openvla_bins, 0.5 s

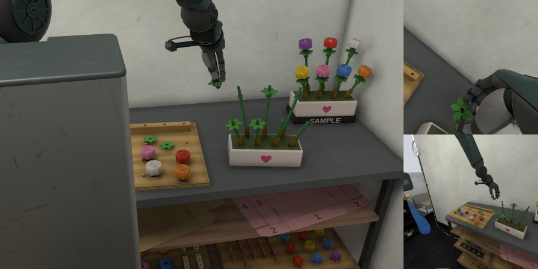R 45 -146 1096, 22 83 51, 17 -54 82, 27, tips 15 24 125, 24 71 126, 7 61 126. Base. Camera 669, 2 -86 -51

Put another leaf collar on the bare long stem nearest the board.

165 127 128 129 138 130 32 128 128 128 128 128 128 128 128 128 128 128 128
